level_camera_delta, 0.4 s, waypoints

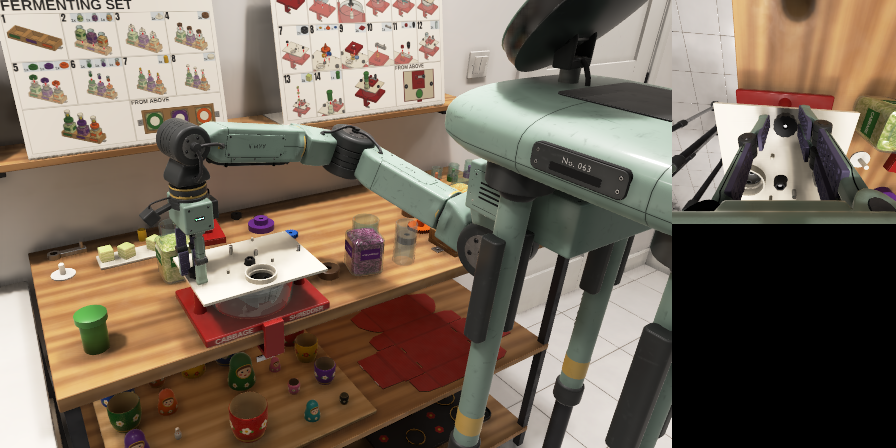R -245 519 854, 0 100 0, -58 0 81, 36. Base. Camera 632, 1 44 90, 100 -3 0

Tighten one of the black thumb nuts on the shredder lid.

R500500500500400500500 B500500500
